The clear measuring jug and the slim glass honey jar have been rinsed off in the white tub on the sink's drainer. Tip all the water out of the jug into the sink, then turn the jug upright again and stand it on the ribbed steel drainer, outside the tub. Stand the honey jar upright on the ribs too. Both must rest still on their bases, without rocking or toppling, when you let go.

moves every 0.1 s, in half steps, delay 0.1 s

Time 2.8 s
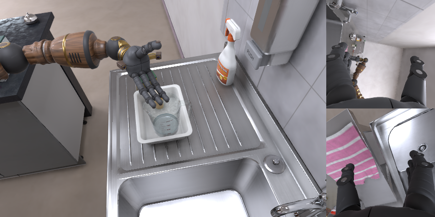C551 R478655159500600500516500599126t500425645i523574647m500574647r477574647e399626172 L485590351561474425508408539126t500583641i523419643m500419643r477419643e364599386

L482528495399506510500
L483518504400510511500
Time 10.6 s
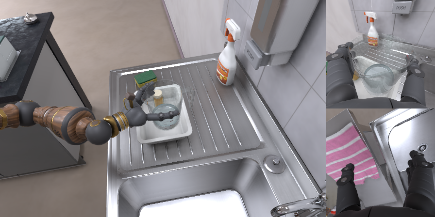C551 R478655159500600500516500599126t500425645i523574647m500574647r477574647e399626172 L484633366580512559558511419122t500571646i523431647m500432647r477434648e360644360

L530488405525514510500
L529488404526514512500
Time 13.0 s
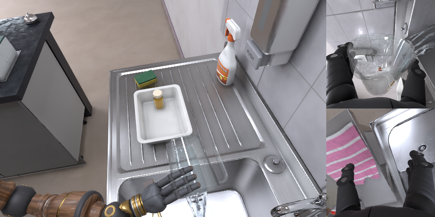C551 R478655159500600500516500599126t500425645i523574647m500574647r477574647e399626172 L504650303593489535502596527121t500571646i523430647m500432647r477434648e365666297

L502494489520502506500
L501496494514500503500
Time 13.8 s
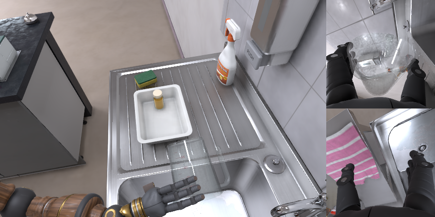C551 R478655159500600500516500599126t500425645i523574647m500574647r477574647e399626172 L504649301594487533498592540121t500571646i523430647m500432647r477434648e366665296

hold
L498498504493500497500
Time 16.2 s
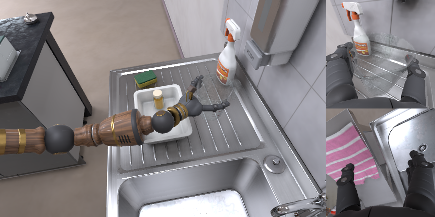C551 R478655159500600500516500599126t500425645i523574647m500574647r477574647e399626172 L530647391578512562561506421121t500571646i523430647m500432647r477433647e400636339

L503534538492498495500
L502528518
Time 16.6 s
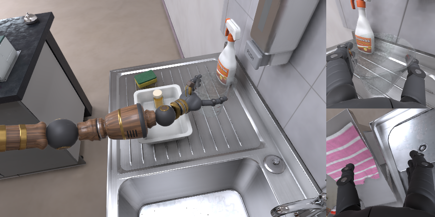C551 R479655159500600500516500599126t500425645i523574647m500574647r477574647e399626172 L530654399578513562562500422121t500571646i523430646m500432647r477433647e404633339

L498506501t500475505i500515503m500514503r500513502
Lt500492502i500505501m500505501r500504501
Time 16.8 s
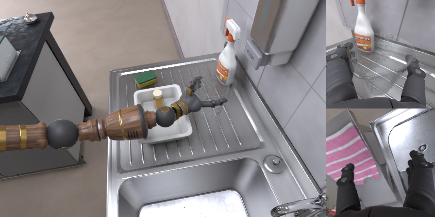C551 R478655159500600500516500599126t500425645i523574647m500574647r477574647e399626172 L530655399578514562562500422121t500571646i523430646m500432647r477433647e404632339

Lt500501500i500499500m500499500r500499500
L499500498t500502500i500498500m500498500r500498500
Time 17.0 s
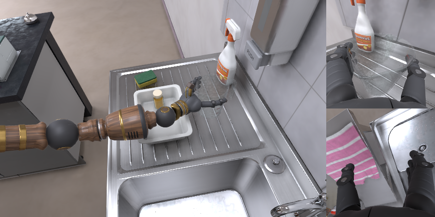C551 R478655159500600500516500599126t500425645i523574647m500574647r477574647e399626172 L530655399577514562562500422123t500571646i523429646m500431646r477433647e404632339

Lt500503500i500497501m500497501r500497501
Lt500502500i500498501m500498501r500497501
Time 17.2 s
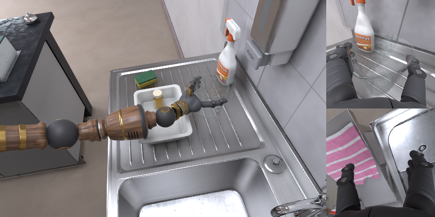C551 R478655159500600500516500599126t500425645i523574647m500574647r477574647e399626172 L530655399577514562562500422126t500574645i523427646m500429646r477431647e404632339

Lt500502500
Lt500501500
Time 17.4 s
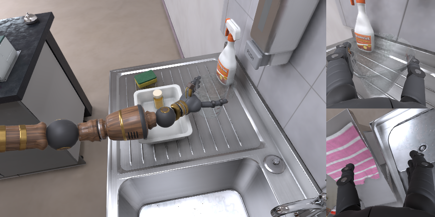C551 R478655159500600500516500599126t500425645i523574647m500574647r477574647e399626172 L530656399577514562562500422126t500575645i523425646m500427647r477428648e404633339

hold
Lr500501500
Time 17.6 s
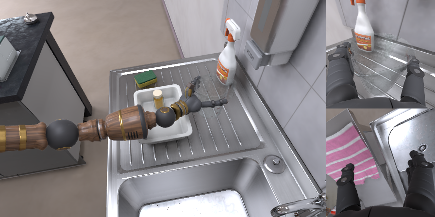C551 R478655159500600500516500599126t500425645i523574647m500574647r477574647e399626172 L530656399577514562562500422126t500576645i523425646m500427647r477428648e404633339

Li500501500
hold
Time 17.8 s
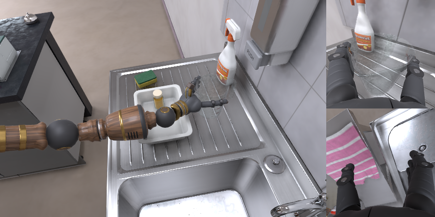C551 R478655159500600500516500599126t500425645i523574647m500574647r477574647e399626172 L530656398577514562562500422126t500576645i523425646m500427647r477429648e404633339

hold
L493494497t500503497i500496497m500495497r500494497
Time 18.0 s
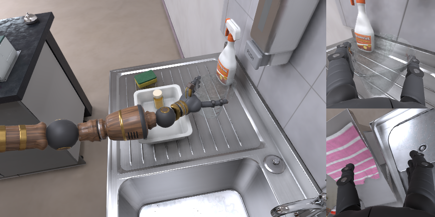C551 R478655159500600500516500599126t500425645i523574647m500574647r477574647e399626172 L530656398577514562562500422126t500576645i523426646m500427647r477429648e404633339

L487486491t500504497i500496498
L479472485t500503498r500494497
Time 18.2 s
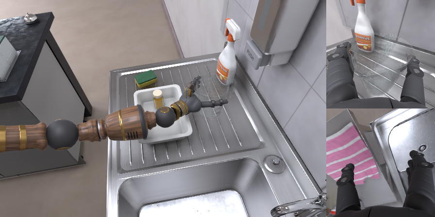C551 R478655159500600500516500599126t500425645i523574647m500574647r477574647e399626172 L530655398578514562562500422126t500576645i523425646m500427647r477428647e403633339

L469458477t500495501i500503502m500507501r500506501
L456446471500496500500t500484502i500512502m500510502r500511501
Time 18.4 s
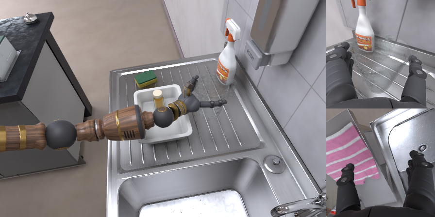C551 R479655159500600500516500599126t500425645i523574647m500574647r477574647e399626172 L528652397577514562562500422126t500578643i523422644m500423645r477424645e400636341

L444442472498490501500i500513502m500510502
L433454481494480502500t500488500i500512500m500513500r500513500
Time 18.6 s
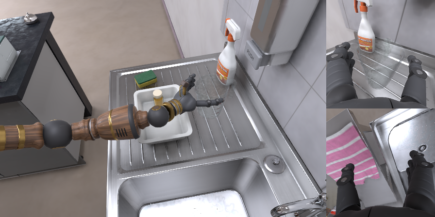C551 R478655159500600500516500599126t500425645i523574647m500574647r477574647e399626172 L522645393576514563564500423121t500569645i523430647m500431646r477432647e391640345

L422474493490468504500t500493500i500511500m500513500r500512500
L410498508489456505500t500495500i500511500m500512500r500512500
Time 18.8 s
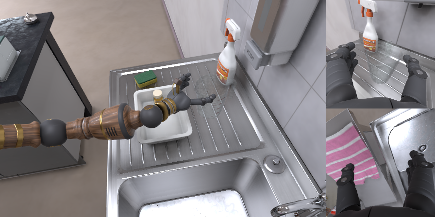C551 R478655159500600500516500599126t500425645i523574647m500574647r477574647e399626172 L516642391572516567568499427111t500564645i523436647m500435647r477436647e389641346

L403516519487446506500t500496500i500505500m500506500r500505500
L401522523487440509500t500496500i500505500m500504500r500504500
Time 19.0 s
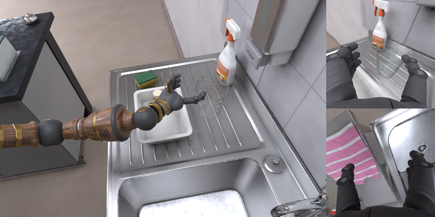C551 R478655159500600500516500599126t500425645i523574647m500574647r477574647e399626172 L503642393557522579581497442098t500560645i523444647m500445646r477446646e385643347

L401522523485440510500t500494500i500504500
L408522523485444507500t500501500i500503500m500504500r500504500
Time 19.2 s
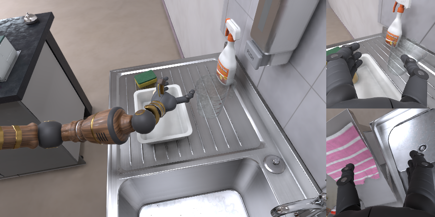C551 R478655159500600500516500599126t500425645i523574647m500574647r477574647e399626172 L492645395538528588592498461094t500558645i523445647m500447646r477447646e386644346

L419518521487452506500t500490501i500509500m500508500r500508500
L441512516492464505500t500498500i500501500m500501500r500501500
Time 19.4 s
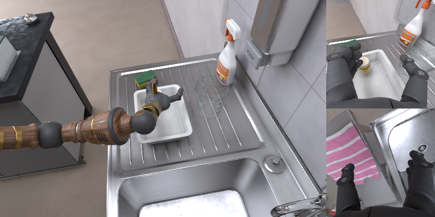C551 R478655159500600500516500599126t500425645i523574647m500574647r477574647e399626172 L484647397524533591597498475091t500557645i523447647m500448646r477448646e386644346

L464508511495476503500t500488500i500506500m500504500r500504500
L483504506t500500499i500497500m500496500r500496500
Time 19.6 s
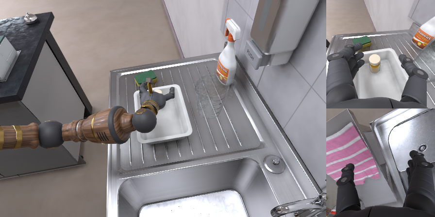C551 R478655159500600500516500599126t500425645i523574647m500574647r477574647e399626172 L476648399509537592600500490084t500553646i523451647m500451646r477452646e387643346

L494500502500496500500
Lt500504499
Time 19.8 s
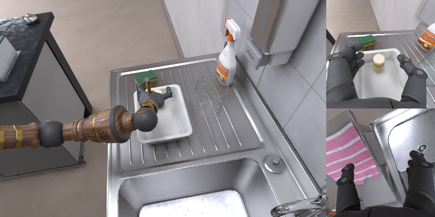C551 R478655159500600500516500599126t500425645i523574647m500574647r477574647e399626172 L475649400506538592600500493081t500550646i523452647m500452646r477452646e387643346

hold
hold
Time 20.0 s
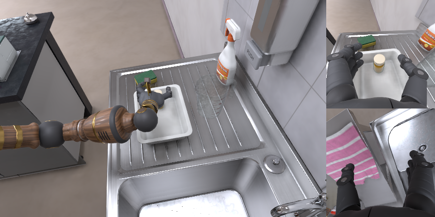C551 R478655159500600500516500599126t500425645i523574647m500574647r477574647e399626172 L475649399506537593600500494087t500553645i523449647m500448646r477449646e387643346

L499506506t500494500i500504500m500505500r500505500
L500516512t500492500i500510500
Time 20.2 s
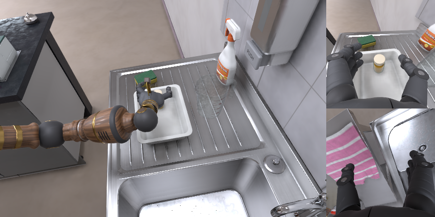C551 R478655159500600500516500599126t500425645i523574647m500574647r477574647e399626172 L475649400506537593600500494088t500553645i523449647m500448646r477449646e387643346

L500532519t500494500i500505500m500506500r500505500
L501544523i500505500m500506500r500505500
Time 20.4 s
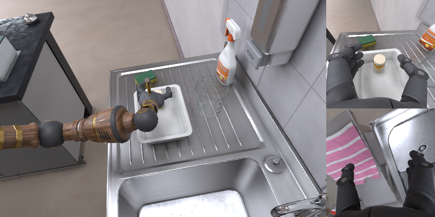C551 R478655159500600500516500599126t500425645i523574647m500574647r477574647e399626172 L475651401506537593600500494079t500548645i523454647m500452646r477452646e387643346

L499554524i500503500m500505500r500505500
L498556520m500504500r500505500
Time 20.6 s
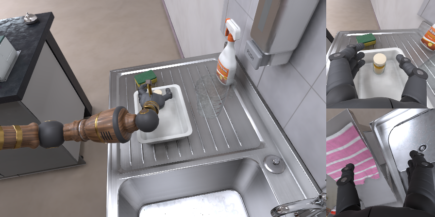C551 R478655159500600500516500599126t500425645i523574647m500574647r477574647e399626172 L475655403506537593600500494075t500547645i523455647m500454646r477454646e387643346

L500554512t500498500
L500550504t500496500
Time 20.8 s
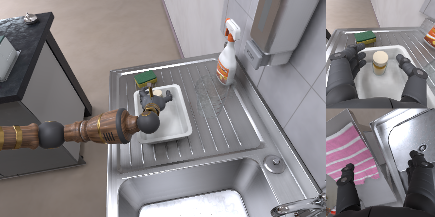C551 R478655159500600500516500599126t500425645i523574647m500574647r477574647e399626172 L475662406506537593600500494073t500547645i523457647m500457646r477457646e386644345

L500542500t500498500i500501500m500502500
L498534501t500491500i500506500m500506500r500506500
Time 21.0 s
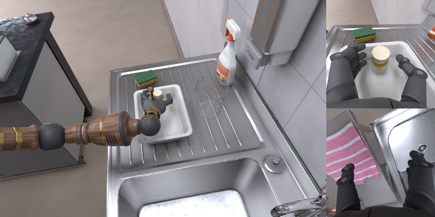C551 R478655159500600500516500599126t500425645i523574647m500574647r477574647e399626172 L475669406506537593600500494070t500545645i523458647m500458646r477458646e387645343

L498524501t500495500i500505500m500505500r500505500
L499514498t500495500i500505500m500505500r500505500
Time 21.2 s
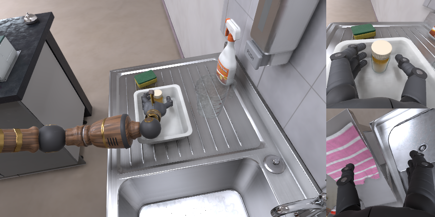C551 R478655159500600500516500599126t500425645i523574647m500574647r477574647e399626172 L475672406506537593600500494064t500542645i523460647m500461646r477461646e387645342

L499506498t500495500i500504500m500504500r500504500
Lt500490499i500505500m500505500r500505500
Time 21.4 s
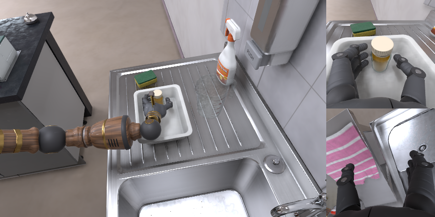C551 R478655159500600500516500599126t500425645i523574647m500574647r477574647e399626172 L475674406506537593600500494059t500540645i523463647m500463646r477463646e387645342

Lt500497500i500502500m500502500r500502500
Lt500493499i500504499m500504500r500504500
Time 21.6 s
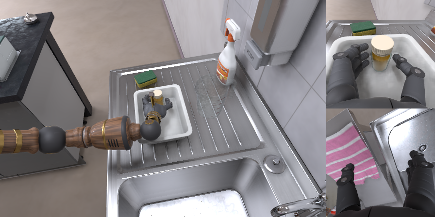C551 R478655159500600500516500599126t500425645i523574647m500574647r477574647e399626172 L475674406506537593600500494054t500537645i523465647m500465646r477465646e387645342

Lt500485497i500510499m500509499r500509499
Lt500493500i500507500m500507500r500507500
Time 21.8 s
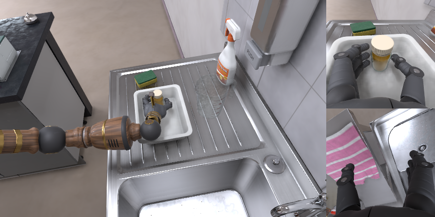C551 R478655159500600500516500599126t500425645i523574647m500574647r477574647e399626172 L475674406506537593600500494049t500533644i523467646m500467646r477467647e387645342

Lt500502501i500511500m500508500r500512500
Lt500498500i500500501m500501500r500501500
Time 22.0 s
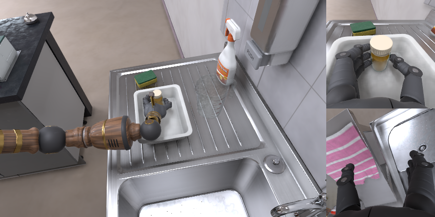C551 R478655159500600500516500599126t500425645i523574647m500574647r477574647e399626172 L475674406506537593600500494043t500530644i523472646m500470647r477470647e387645342

Lt500484496i500504499m500505499r500505499
Lt500471490i500507497m500509497r500508497
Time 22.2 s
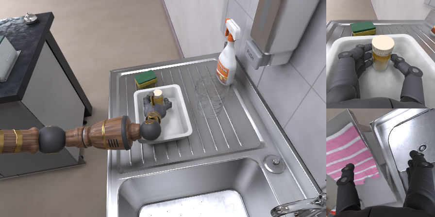C551 R478655159500600500516500599126t500425645i523574647m500574647r477574647e399626172 L475674406506537593600500494044t500532645i523474647m500471647r477472647e387645342

Lt500469488i500512496m500514496r500514496
L500498500t500472489i500513496m500516496
